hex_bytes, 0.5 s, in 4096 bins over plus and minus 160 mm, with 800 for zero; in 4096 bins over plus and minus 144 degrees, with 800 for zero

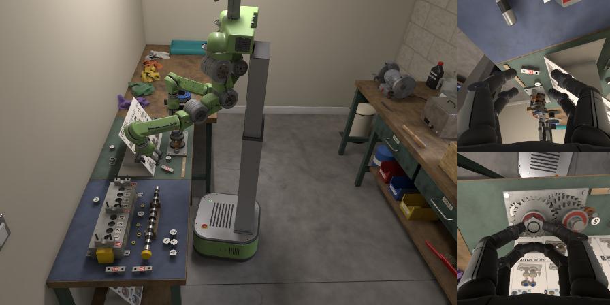R -277 1063 1795, 0 100 0, 4 0 -100, 23, tips 18 -19 146, 18 20 146, -18 5 141, -18 -5 141. L -338 1051 1379, 13 91 40, -95 0 32, 55, tips 19 36 146, 18 -36 146, -18 -35 146, -18 35 147. Base. Camera 2023, 3 58 81, 100 -5 0

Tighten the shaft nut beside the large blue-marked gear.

831765802801801A4AEFC8008008008008008008008008008008008008008008008008008008F5800800800800800800800800800800800800800800800
